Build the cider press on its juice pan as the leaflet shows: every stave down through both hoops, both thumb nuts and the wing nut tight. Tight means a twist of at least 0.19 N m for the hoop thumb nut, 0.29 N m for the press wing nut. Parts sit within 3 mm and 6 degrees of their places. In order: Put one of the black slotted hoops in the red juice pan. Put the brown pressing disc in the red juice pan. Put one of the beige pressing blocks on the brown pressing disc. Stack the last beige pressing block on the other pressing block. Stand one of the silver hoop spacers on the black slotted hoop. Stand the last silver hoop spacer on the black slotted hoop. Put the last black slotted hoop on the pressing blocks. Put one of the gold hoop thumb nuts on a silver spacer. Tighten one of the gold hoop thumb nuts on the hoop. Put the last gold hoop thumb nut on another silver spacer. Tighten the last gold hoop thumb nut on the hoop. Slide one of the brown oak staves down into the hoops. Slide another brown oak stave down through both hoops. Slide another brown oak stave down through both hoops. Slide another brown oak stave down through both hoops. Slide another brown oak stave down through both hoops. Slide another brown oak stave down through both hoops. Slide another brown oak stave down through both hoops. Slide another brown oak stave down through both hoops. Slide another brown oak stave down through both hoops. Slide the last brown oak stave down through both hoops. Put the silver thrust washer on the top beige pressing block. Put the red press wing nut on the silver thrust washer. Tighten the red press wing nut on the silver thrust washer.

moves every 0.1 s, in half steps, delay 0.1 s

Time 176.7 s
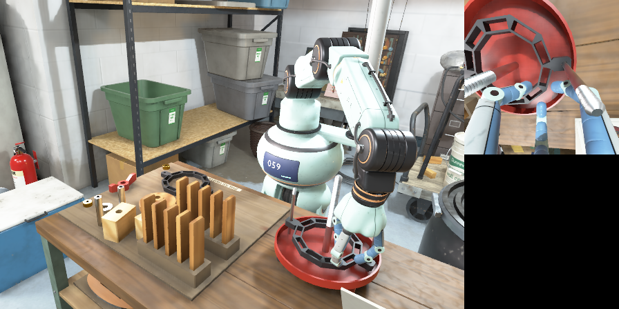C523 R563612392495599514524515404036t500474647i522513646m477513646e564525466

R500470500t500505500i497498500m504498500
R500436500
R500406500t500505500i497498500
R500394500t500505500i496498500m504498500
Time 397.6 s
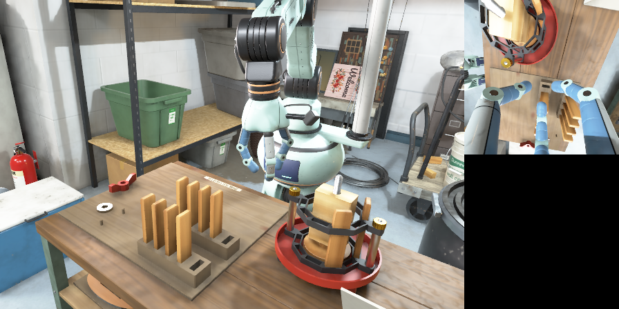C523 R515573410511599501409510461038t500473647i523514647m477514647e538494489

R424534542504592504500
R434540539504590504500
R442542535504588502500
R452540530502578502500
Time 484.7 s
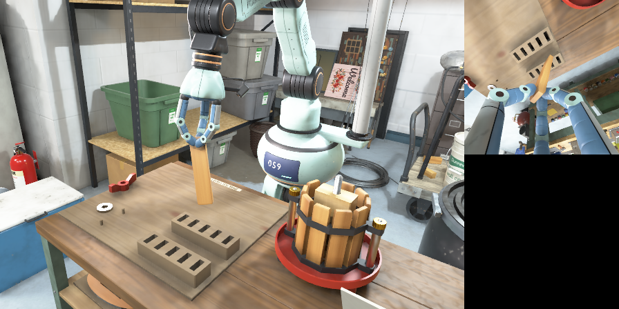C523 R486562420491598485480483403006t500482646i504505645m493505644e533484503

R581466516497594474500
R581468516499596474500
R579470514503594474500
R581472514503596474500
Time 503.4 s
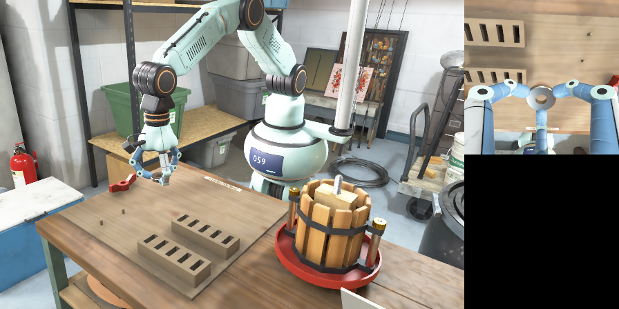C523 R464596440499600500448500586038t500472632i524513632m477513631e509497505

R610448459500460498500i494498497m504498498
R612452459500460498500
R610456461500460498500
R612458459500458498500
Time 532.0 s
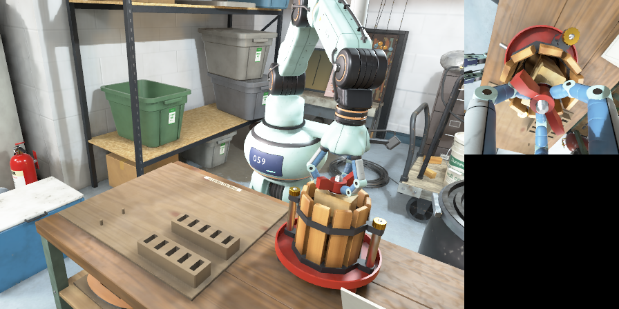C523 R559584410498600499426498433028t500478632i521510631m482511632e553495494

hold
Ri480496490
hold
R502500498500506500500
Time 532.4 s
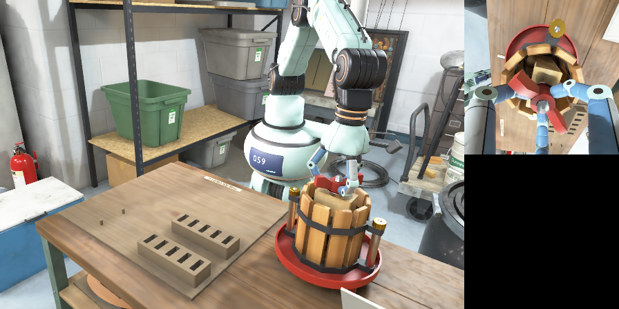C523 R559584411499600499418498443028t500478632i522510631m483511632e553495494

R502500498500526500500i479496489m516489488
R502500496500542502500
R502500496502532502500
R502500496500514500500i478497489m514487488
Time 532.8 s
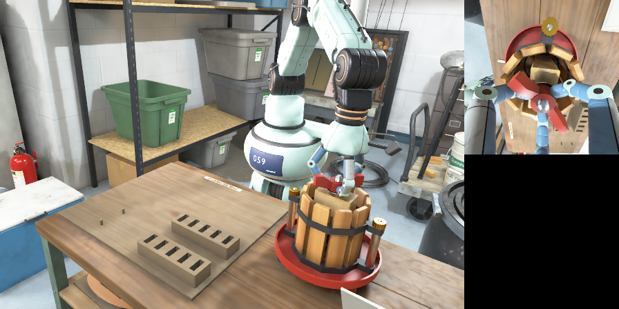C523 R559584411498600499409498459028t500478632i523510632m484512632e553496493

hold
hold
R502500494502492500500t500508496i483495492m511491492
R502500494502482500500t500503499i493499498m504496498
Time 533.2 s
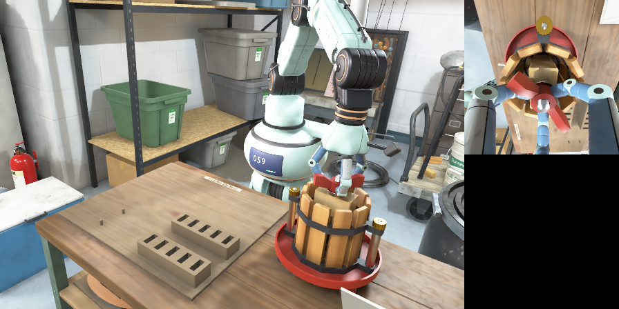C523 R559584411498600499408498461028t500478632i523510632m485512632e553495494

R502500496500486500500t500499500i501500500m500501500
R502500496t500497500i503501500m498502500
Rt500495500i505502500m497503499
Rt500491502i506505502m491505500
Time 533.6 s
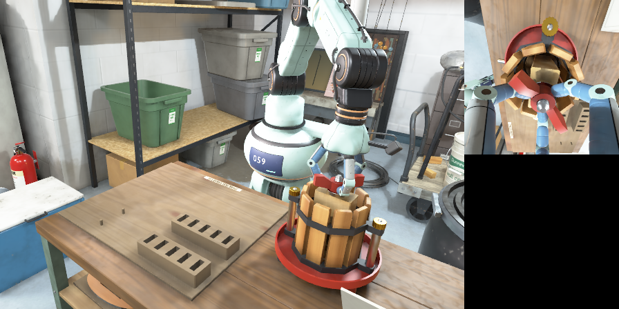C523 R559584411498600499412498453033t500476632i524511632m482513632e553495494

Rt500491502i504504501m489505500
Rt500492501i500502500m493502501
R500496500m498500500
R500480500t500501499m500499500
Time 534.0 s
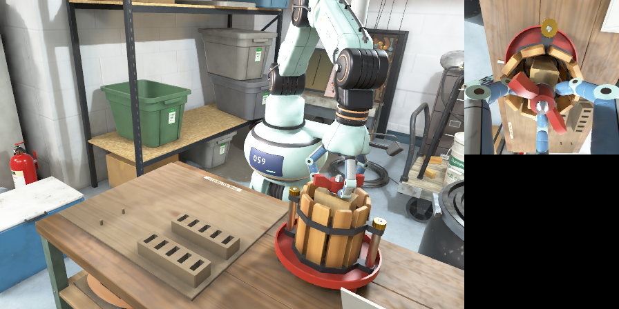C523 R559584410498600499412498453049t500467634i528515633m473517632e553496493

R500460500t500504499
R500444502m500499500
R500434506
R501430516
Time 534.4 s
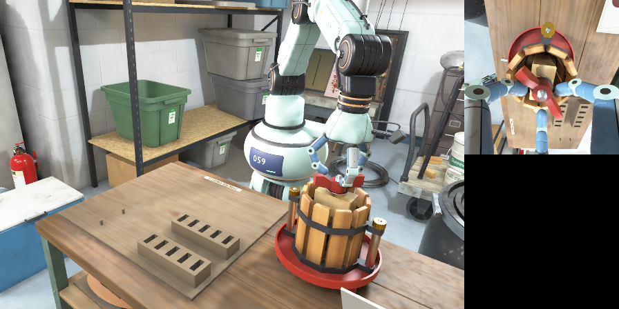C523 R559576410498600499412498453047t500468633i527515633m473516632e553493495

R501432528
R502432550
R502432572
R502432586
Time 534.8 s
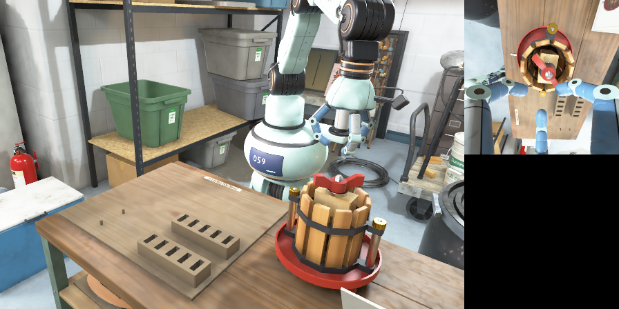C523 R559561417498600499412498453046t500469633i527515633m473516632e553485503

R502438592
R502444586
R500450576
R501464558
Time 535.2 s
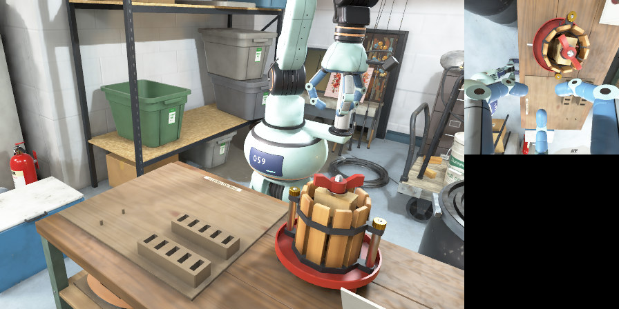C523 R559547436498600498412498453046t500469633i527515633m473516632e551472523

R500476538
R501490516
R500496504
R500500500
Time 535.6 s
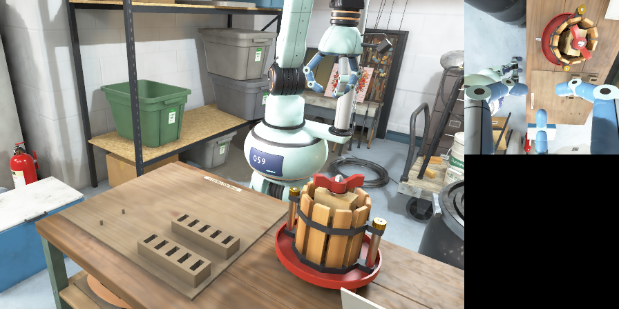C523 R559541445498600498412498453046t500469633i527515633m473516632e551468532

hold
hold
hold
hold
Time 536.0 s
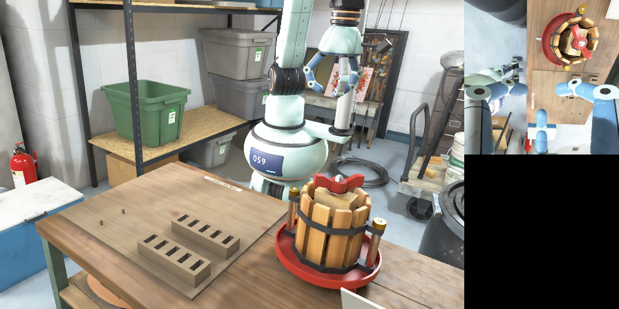C523 R559541445498600499412498453046t500469633i527515633m473516632e551468531

hold
hold
hold
hold
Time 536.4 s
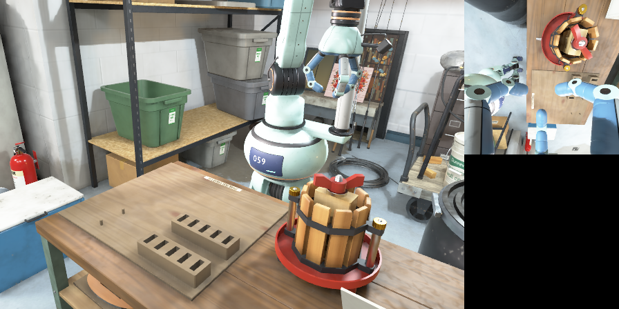C523 R559541445498600499412498453046t500469633i527515633m473516632e551468531

done
